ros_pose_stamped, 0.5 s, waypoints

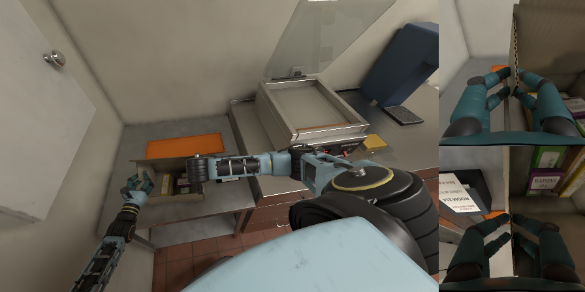R 482 -162 165, 55 -20 -81, 39 92 4, 1, tips 18 -11 130, 19 7 127, -19 8 128, -19 -9 128. L 582 50 129, 84 -54 -9, -54 -84 4, 0, tips 19 5 130, 19 -7 130, -19 -8 129, -19 5 128. Base. Head -31 50. Camera 119 -40 753, 54 -33 -77, -52 -85 0
right_pose: {position: {x: 0.4822, y: -0.1620, z: 0.1647}, orientation: {x: 0.195, y: 0.932, z: -0.043, w: 0.303}}
right_gripper: {position: 0.0014}
right_thumb: {thumb_x: 0.0183, thumb_y: -0.0106, thumb_z: 0.1296}
right_index: {index_x: 0.0186, index_y: 0.0070, index_z: 0.1272}
right_middle: {middle_x: -0.0186, middle_y: 0.0082, middle_z: 0.1284}
right_ring: {ring_x: -0.0186, ring_y: -0.0094, ring_z: 0.1282}
left_pose: {position: {x: 0.5817, y: 0.0498, z: 0.1294}, orientation: {x: 0.711, y: -0.196, z: 0.645, w: 0.203}}
left_gripper: {position: 0.0000}
left_thumb: {thumb_x: 0.0185, thumb_y: 0.0053, thumb_z: 0.1296}
left_index: {index_x: 0.0186, index_y: -0.0071, index_z: 0.1299}
left_middle: {middle_x: -0.0186, middle_y: -0.0080, middle_z: 0.1291}
left_ring: {ring_x: -0.0186, ring_y: 0.0048, ring_z: 0.1281}
base: {forward: 0.0000, left: 0.0000, turn_left: 0.000}
head: {pan: -0.549, tilt: 0.881}

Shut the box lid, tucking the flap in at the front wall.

right_pose: {position: {x: 0.4774, y: -0.1590, z: 0.1674}, orientation: {x: 0.195, y: 0.927, z: -0.048, w: 0.316}}
right_gripper: {position: 0.0304}
right_thumb: {thumb_x: 0.0183, thumb_y: -0.0277, thumb_z: 0.1310}
right_index: {index_x: 0.0186, index_y: 0.0271, index_z: 0.1305}
right_middle: {middle_x: -0.0186, middle_y: 0.0269, middle_z: 0.1310}
right_ring: {ring_x: -0.0186, ring_y: -0.0272, ring_z: 0.1308}
left_pose: {position: {x: 0.5811, y: 0.0496, z: 0.1294}, orientation: {x: 0.711, y: -0.196, z: 0.644, w: 0.204}}
left_thumb: {thumb_x: 0.0185, thumb_y: -0.0188, thumb_z: 0.1136}
left_index: {index_x: 0.0186, index_y: 0.0290, index_z: 0.1026}
left_middle: {middle_x: -0.0186, middle_y: 0.0240, middle_z: 0.1061}
left_ring: {ring_x: -0.0186, ring_y: -0.0246, ring_z: 0.1056}
base: {forward: 0.0003, left: 0.0000, turn_left: 0.000}
head: {pan: -0.547, tilt: 0.880}
